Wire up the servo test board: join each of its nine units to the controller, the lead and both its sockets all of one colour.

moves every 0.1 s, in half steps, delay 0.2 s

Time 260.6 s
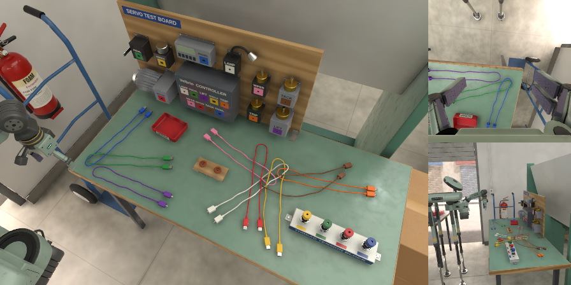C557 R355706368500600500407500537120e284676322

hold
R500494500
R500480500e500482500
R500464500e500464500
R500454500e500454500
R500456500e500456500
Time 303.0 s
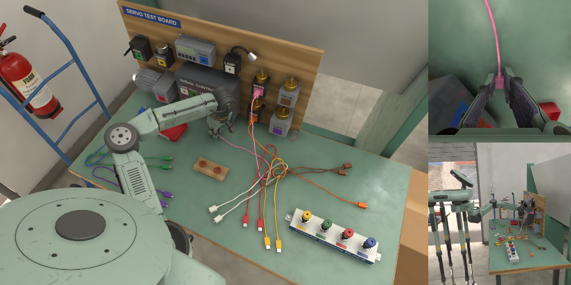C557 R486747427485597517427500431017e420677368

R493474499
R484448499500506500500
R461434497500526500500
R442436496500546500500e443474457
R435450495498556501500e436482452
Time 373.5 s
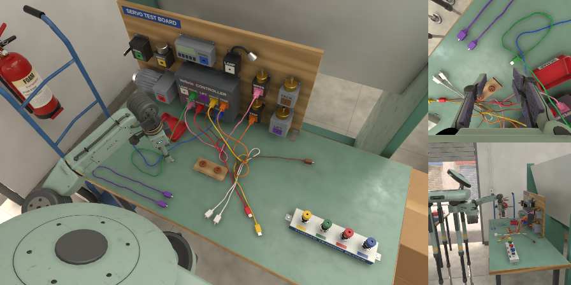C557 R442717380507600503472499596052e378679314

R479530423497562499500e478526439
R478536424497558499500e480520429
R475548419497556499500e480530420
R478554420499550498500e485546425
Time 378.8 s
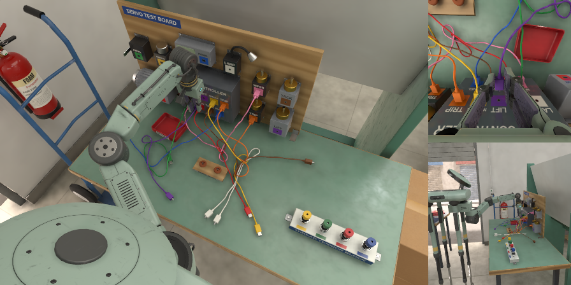C557 R467715434504600508410500544017e415670355

R511500521497498499500
R515500526
R512500523
R509500518
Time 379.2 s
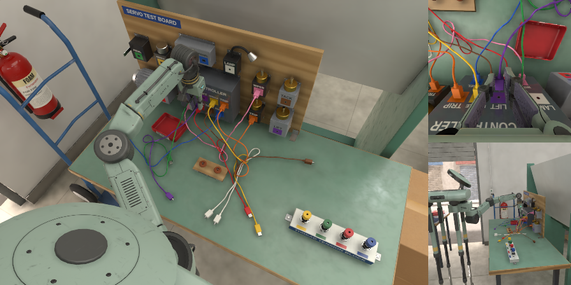C557 R469716438504600507410501543017e420671358

R507502514
R505502515
R508500516
R511500521503500501500
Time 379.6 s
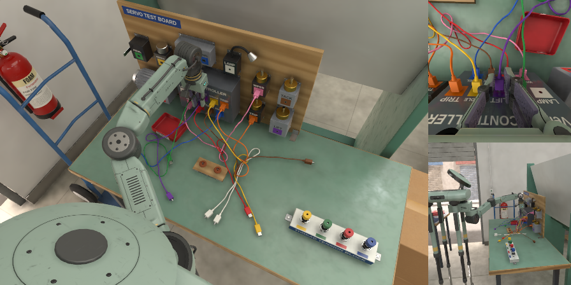C557 R471716441504600506410501543017e424672361

R510500524
R509500522
hold
hold
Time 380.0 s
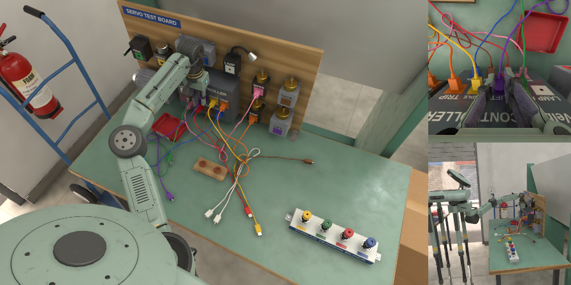C557 R472716443502600504410500544017e428672362

hold
R501500506
R498500496e478492487
R497500495e481494489
Re493496495
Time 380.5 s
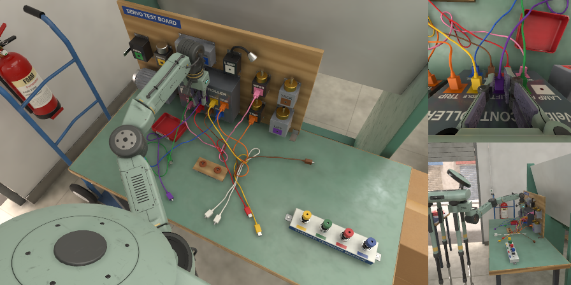C557 R472716443503600506410500544017e425672361

hold
hold
R496498497498500501515
hold
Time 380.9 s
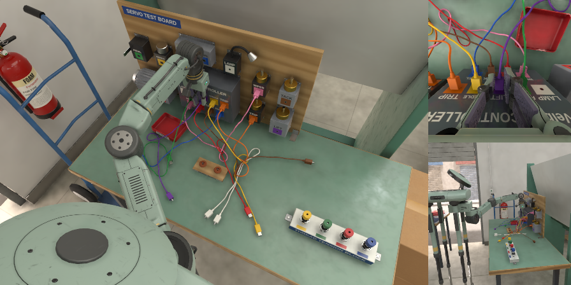C557 R472716443503600508410500543017e425671361

hold
R499500498
hold
hold
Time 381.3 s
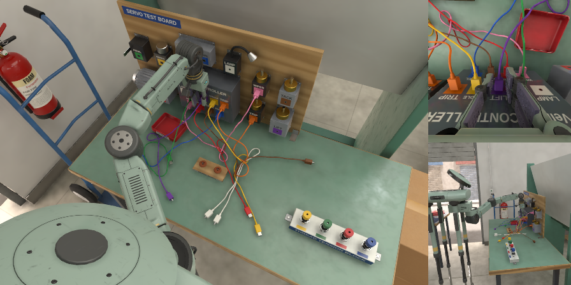C557 R471716442503600507410500543032e425671361

R498498496
R490484480
R480470461
R470460439
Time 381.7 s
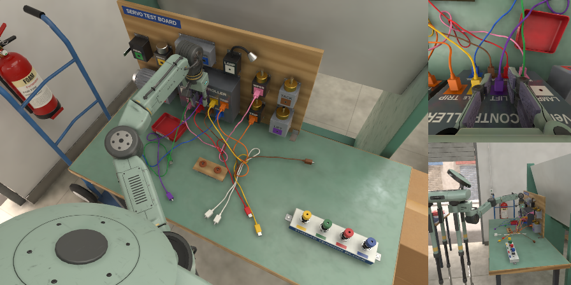C557 R471715441503600507410500543032e423671360

R464462428e436472449
R467472434e444474450
R475482450e461484462
R487492473
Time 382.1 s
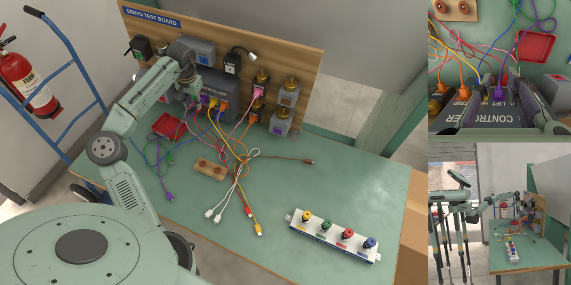C557 R464707428503600508410499543032e410665350

hold
hold
hold
R500500500
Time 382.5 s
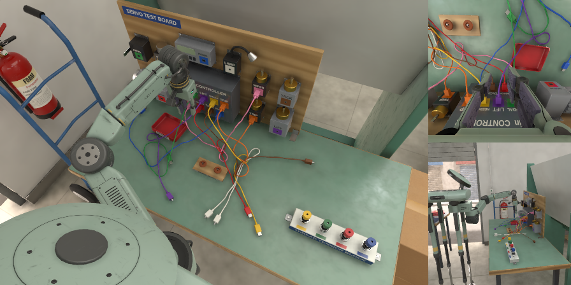C557 R462706423503600507410500543032e408664347

B500503500
B501509500
B502516500
B502521500
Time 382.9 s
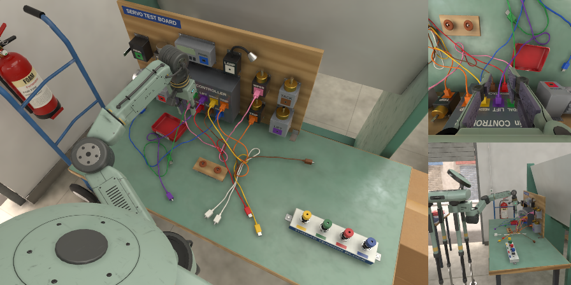C557 R461706424503600507410500543032e407664348

B503526500
B503531500
B504535500
B504538500
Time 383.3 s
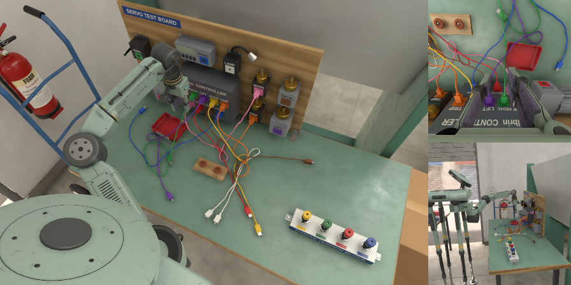C557 R453706429503600507410500543032e398664354

B504540500
B504542500
B504541500
B504540500
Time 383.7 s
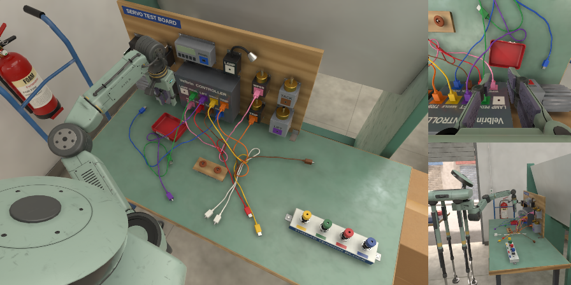C557 R438706438503600507410500543032e383664363

B504538500
B504536500
B503532500
B503528500
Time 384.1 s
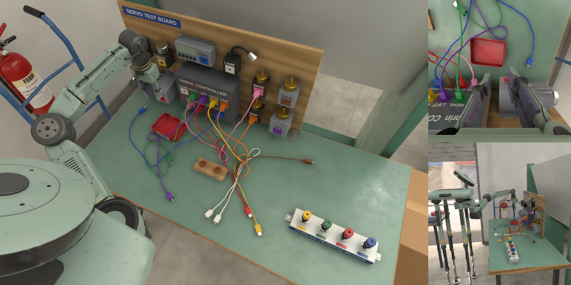C557 R422706448503600507410500543032e369664372

B502522500
B502517500
B501511500
hold
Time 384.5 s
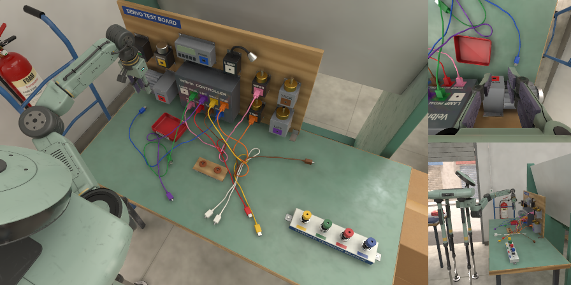C557 R414706453503600507410500543032e360664378

hold
hold
hold
hold
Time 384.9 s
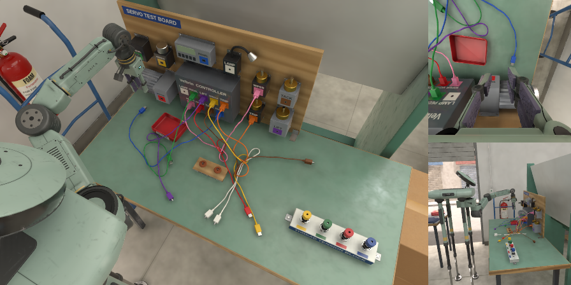C557 R413706454503600507410500543032e359664378

R515500477500500500520
R533502450500504500500
R550504421500522500500e480494479
R561506407500540500500e479498479
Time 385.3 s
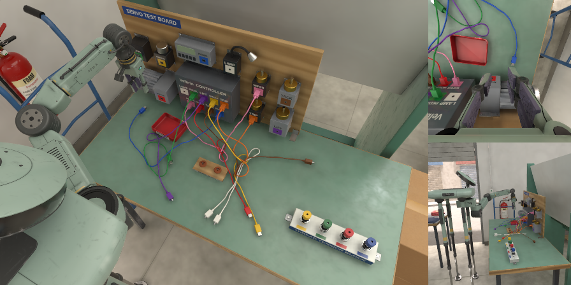C557 R415706451503600507410500544034e357664377

R563508403500554500500e482504487
R560508410497560499500e489512496
R554508417497564499500e493518504
R550508421497564499500e497520508
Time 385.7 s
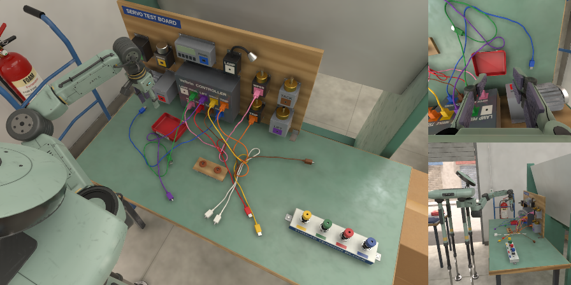C557 R427707431505600507428499569052e354664374

R548508427497564499500e502520513
R546508432499564498500e506522517
R544508436499564498500e510522520
R541510435498564501500e514522524
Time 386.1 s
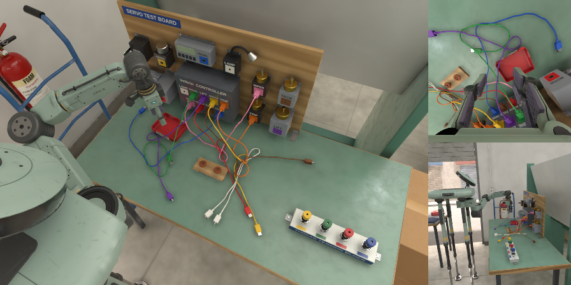C557 R439709413508600503473499596052e354668376

R540510437498562501500e521522528
R538510438497562499500e522520527
R539510440499562498500e525520528
R538510443500562500500e530518529
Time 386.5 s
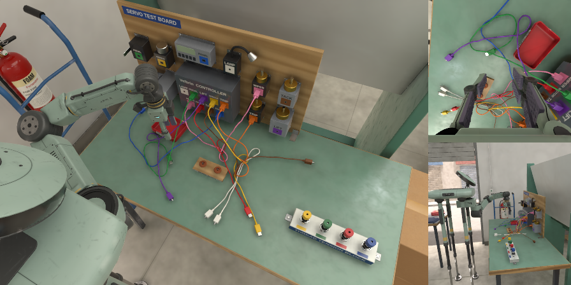C557 R447711401508600499514499599052e358673381

R537510444498562501500e536518531
R536510442497560499500e538522532
R538512441499560498500e543520532
R538514441500562500500e547512530
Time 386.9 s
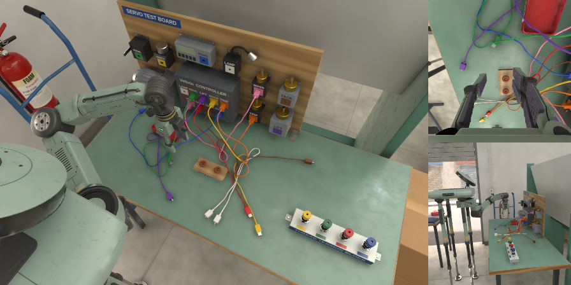C557 R455713388506600496558500581052e365677388

R539514440500562500500e545480518
R540514437498562501500e550480520
R540514437498562501500e561498528
R542518436499562498500e569512530
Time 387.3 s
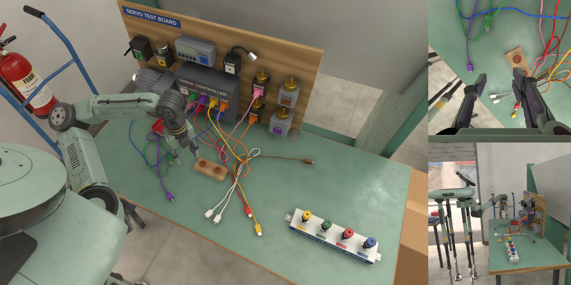C557 R464716373503600493591500541052e376675393

R543520434499560498500e577514529
R545522428497562499500e589516527
R549528424498562501500e601512523
R550534421500560500500e605508517
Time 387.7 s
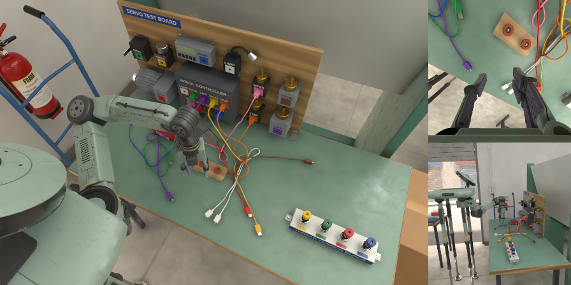C557 R473720360500600492600500500052e394678400

R551544419499556498500
R550550421499548498500
R538552443499530498500
R523548466500512500500
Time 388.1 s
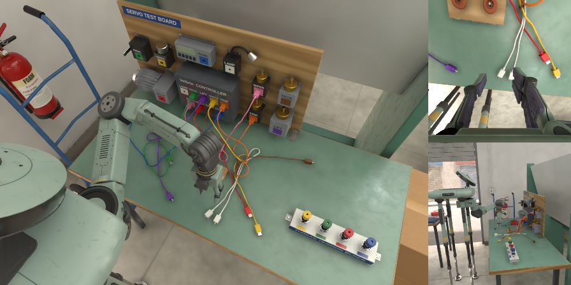C557 R485730341496600492589500454052e418681402

R509528487499502498500
R501508497
hold
hold
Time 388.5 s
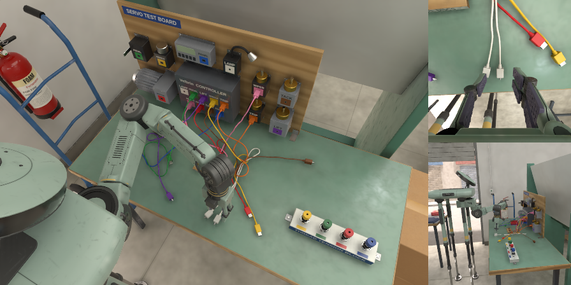C557 R488737336495600493586500449052e424684402

R504518500500498500473e502500499
R507536501e504506500
R505542502
R502540499
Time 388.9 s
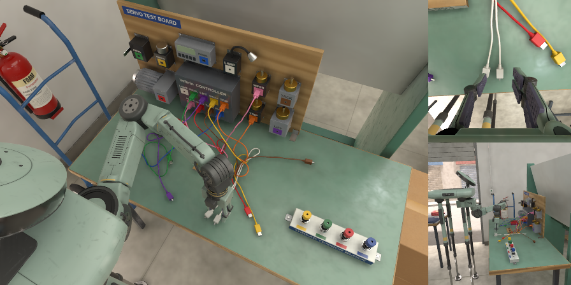C557 R488739336496600492586500450048e425685402

R500532500
R500520500
R500510500
hold
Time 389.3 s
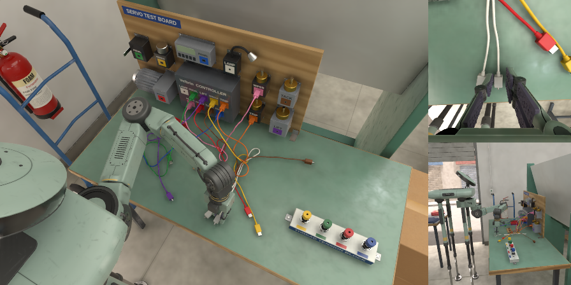C557 R489747337496600492586500450025e425688402

hold
R500500500500500500475
hold
hold
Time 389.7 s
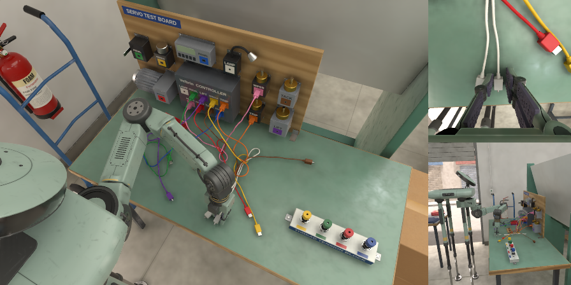C557 R489748337496600492586500450025e425689403

hold
hold
hold
hold
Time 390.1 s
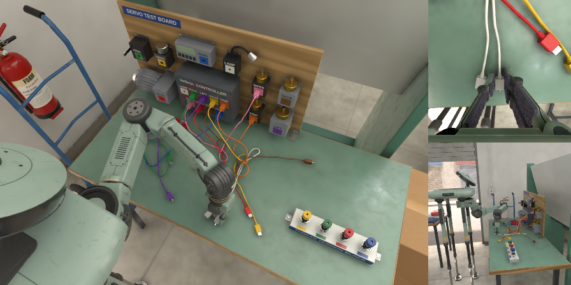C557 R489748337496600492586500450018e425689403

hold
R501472502
R503440505500494500500
R508414516500474500500e487450493
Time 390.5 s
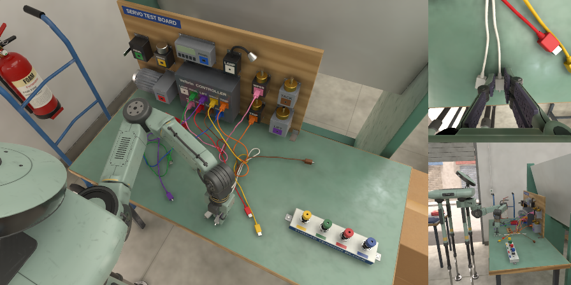C557 R489746337496600492586500450017e425688402

R513402525500454500500e479438490
R516404532500444500500e474438488
R516418537500440500500e473444487
R516428541500438500500e473450487
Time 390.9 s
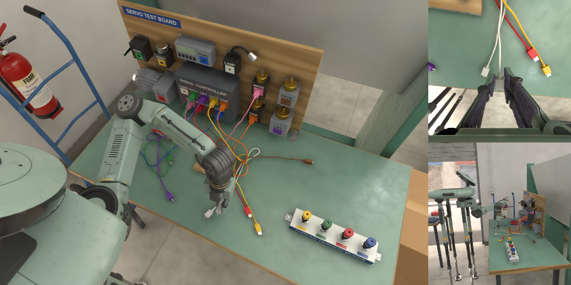C557 R491726342499600492597499477017e421676401

R513434545500436500500e470452486
R511442544500438500500e470454484
R507448546500438500500e470462486
R505450547500438500500e482488496
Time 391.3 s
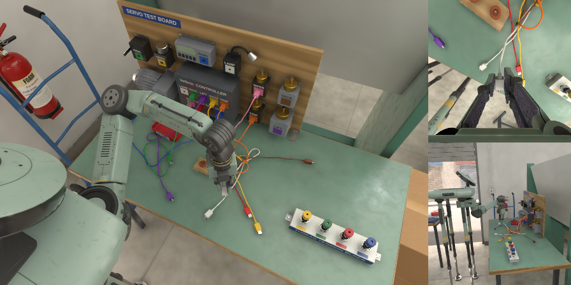C557 R494711351502600492597500523017e414666398

R504452547500438500500e482490496
R502456548500438500500e479480490
R500458549500438500500e484490495
R498460550500438500500e487492496
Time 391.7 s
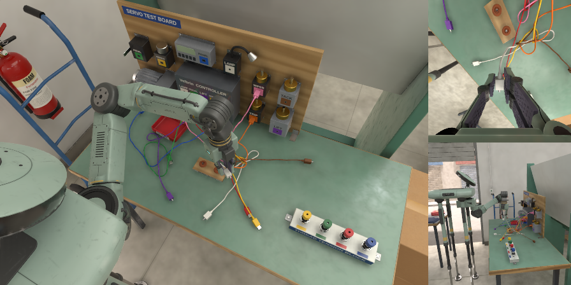C557 R495700362506600494572500569017e409662396

R496464551500438500500e480476487
R495464552501438502500e484482490
R494468550501438502500e489494496
R492470555500436500500
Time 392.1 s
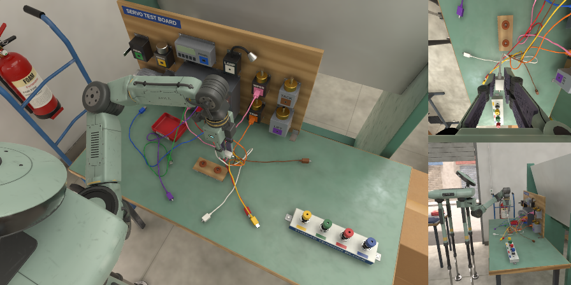C557 R494693372508600496539500592017e406659395

R490472556502440499500
R488474557502440499500e487486491
R488476560500438500500e492498497
R488480564500438500500
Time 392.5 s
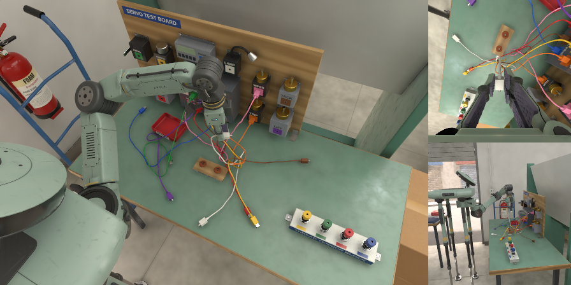C557 R492686384509600501493500600017e402656393

R487482567501440502500
R485482568503440501500
R487484576502438499500e500500500
R491486585502438499500e513506504
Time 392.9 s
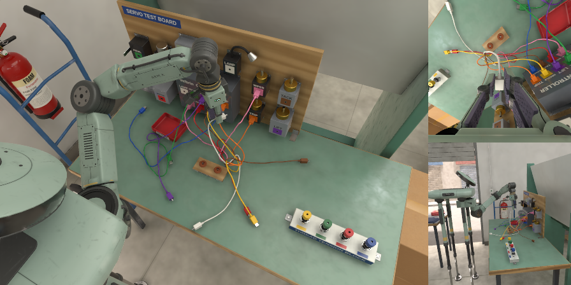C557 R489682399507600504448500586017e401653391

R497486593500440500500e524494499
R513484597501446502500e543486496
R524486597503454501500e562490498
R530492581502474499500e560498499
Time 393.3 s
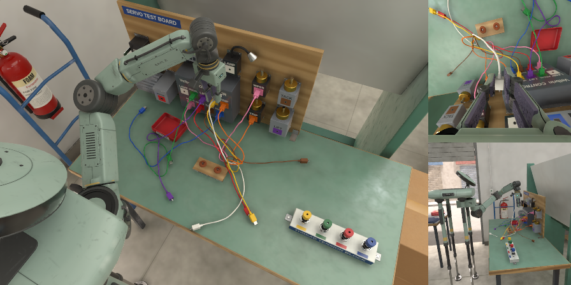C557 R490678421504600506414500551017e406653391

R528496560502492499500
R515498530
hold
hold
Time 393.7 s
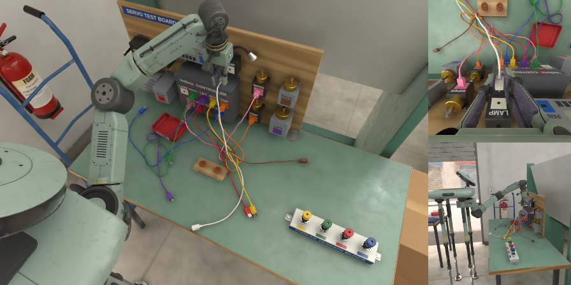C557 R494678432504600507410500544017e418653391

hold
hold
hold
R502498499
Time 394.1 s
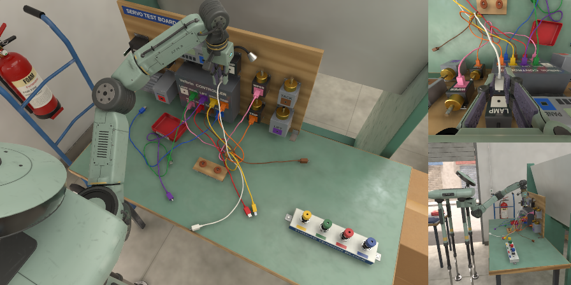C557 R494678432504600508410500544017e417653391

hold
R502500499
hold
hold
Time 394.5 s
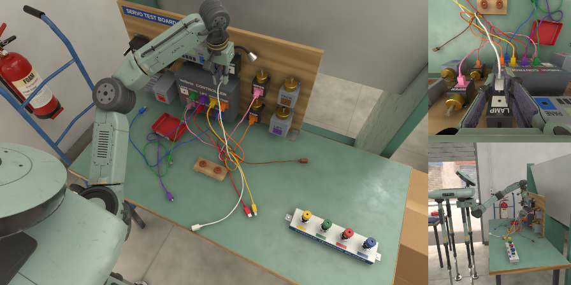C557 R494677432504600508410500544017e417653391

hold
R506500513500496500500
R513498525500494500500
R513500527
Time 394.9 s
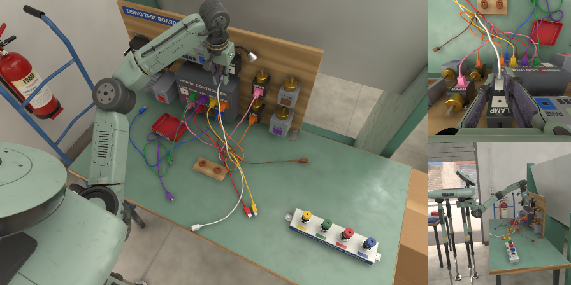C557 R495677433504600508410500543017e419653391

R511500521
R510500520
R508500516
R507500514
